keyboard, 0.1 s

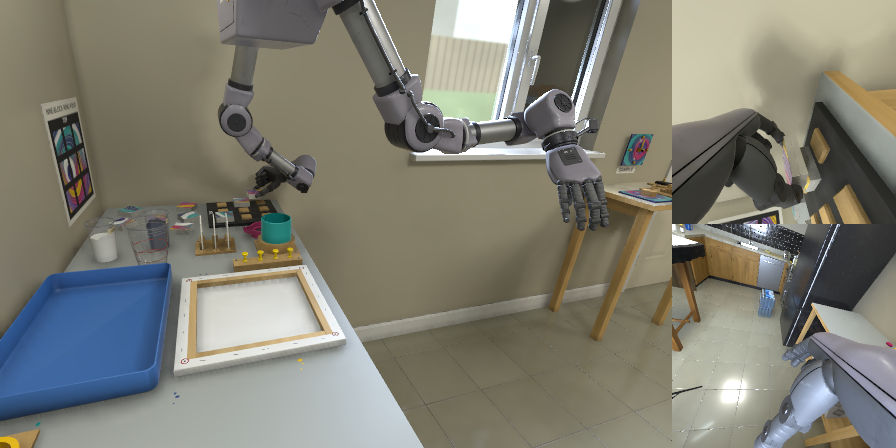R 525 222 705, 30 95 2, -9 5 -100, 96, tips 15 -12 123, 26 105 124, 5 106 125, -16 106 122, -40 102 103. L -281 408 1314, -76 57 -31, 45 11 -89, 33, tips 15 -14 124, 23 -79 126, 5 -45 63, -12 -42 56, -28 -40 51. Base. Camera 474, 2 37 93, 100 -6 0

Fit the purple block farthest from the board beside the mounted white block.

L> d5 f3 w5 e1 x15
